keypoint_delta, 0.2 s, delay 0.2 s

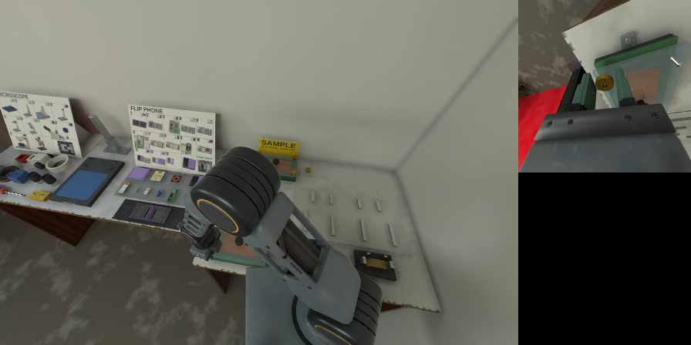R -169 721 242, 1 100 -1, 33 0 94, 32. Base. Camera 1583, 0 77 64, 100 0 0

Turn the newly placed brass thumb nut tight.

R502500500508499489488499511 B500500500
